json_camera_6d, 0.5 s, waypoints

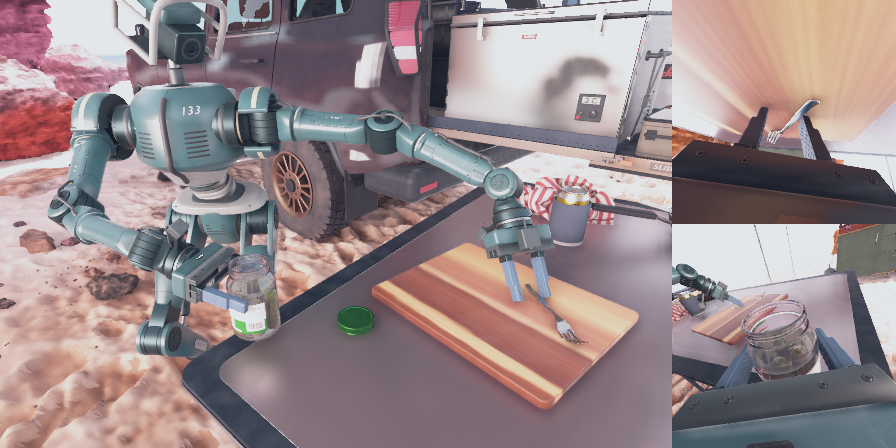R -134 108 662, 93 29 -22, -33 41 -85, 80. L 357 126 734, 14 96 -23, 98 -11 15, 44. Camera 464, -4 -91 -41
{"right": {"position": [-0.134, 0.108, 0.662], "rotation": [0.155, -0.862, -0.483, -0.333, 0.415, -0.847], "gripper": 0.080}, "left": {"position": [0.357, 0.126, 0.734], "rotation": [-0.115, 0.245, 0.963, 0.983, -0.108, 0.145], "gripper": 0.044}}

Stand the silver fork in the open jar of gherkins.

{"right": {"position": [-0.134, 0.106, 0.661], "rotation": [0.160, -0.864, -0.478, -0.332, 0.409, -0.850], "gripper": 0.070}, "left": {"position": [0.356, 0.126, 0.734], "rotation": [-0.125, 0.248, 0.961, 0.982, -0.110, 0.156], "gripper": 0.000}}
